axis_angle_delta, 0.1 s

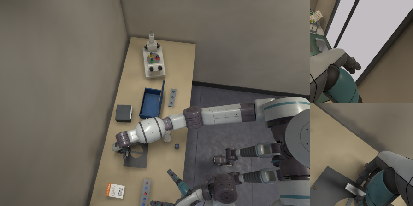R 937 -59 67, -40 4 -91, 91 -7 -40, 25, tips 21 36 153, 34 82 155, 8 82 154. L 691 180 578, 78 -42 -47, -47 -88 2, 119, tips 21 14 152, 30 -130 154, 6 -130 154. Base. Camera 709 176 1518, 2 -38 -92, -100 -2 -2

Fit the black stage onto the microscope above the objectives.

right position: 0.0 -1.3 3.2; rotation: -0.04 0.07 -1.00 5.4; gripper: 1.1; thumb: 0.4 3.6 -1.4; index: -0.2 -1.9 -0.6; middle: -0.1 -1.6 -0.7
left position: -0.1 0.0 0.1
base: 0.0 0.0 0.0
